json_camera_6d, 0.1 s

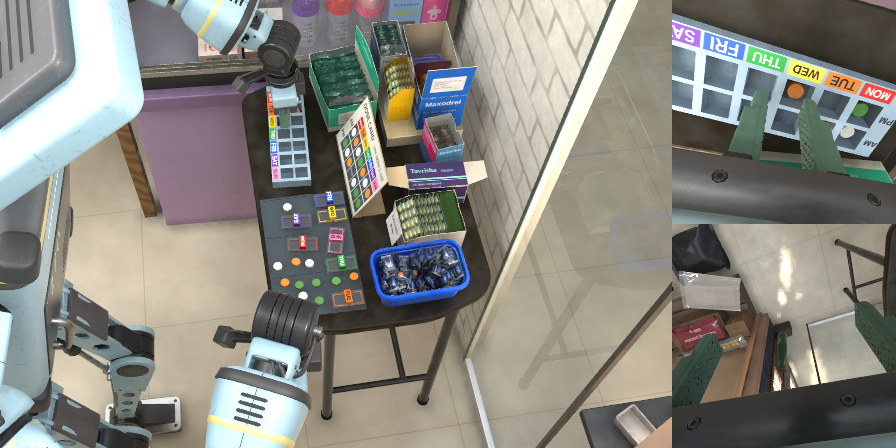R -67 231 1167, -2 52 85, -6 -85 52, 110. L -110 -227 1677, -2 52 85, -17 -84 51, 26. Base. Camera 2066, 2 -52 -85
{"right": {"position": [-0.067, 0.231, 1.167], "rotation": [-0.998, 0.041, -0.052, -0.062, -0.851, 0.522], "gripper": 0.110}, "left": {"position": [-0.110, -0.227, 1.677], "rotation": [-0.986, 0.134, -0.101, -0.167, -0.843, 0.512], "gripper": 0.026}, "base": [0.000, 0.000, 0.000]}

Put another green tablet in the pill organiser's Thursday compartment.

{"right": {"position": [-0.067, 0.232, 1.167], "rotation": [-0.998, 0.041, -0.052, -0.062, -0.851, 0.521], "gripper": 0.110}, "left": {"position": [-0.101, -0.190, 1.651], "rotation": [-0.986, 0.132, -0.101, -0.165, -0.842, 0.513], "gripper": 0.026}, "base": [0.000, 0.000, 0.000]}
